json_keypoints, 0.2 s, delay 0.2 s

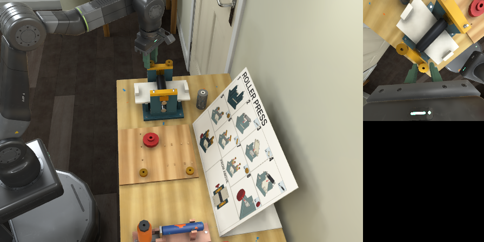R 615 -19 151, 0 0 -100, -91 -42 0, 31. Base. Camera 198 -833 937, 37 52 -77, 85 -52 5
{"arm": {"points": [615.5, -19.4, 271.5, 638.5, -8.0, 151.5, 591.9, -29.8, 151.5]}, "base": [0.0, 0.0, 0.000]}

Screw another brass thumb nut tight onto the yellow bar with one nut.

{"arm": {"points": [616.4, -18.9, 271.0, 621.6, 6.3, 151.0, 610.3, -43.9, 151.0]}}
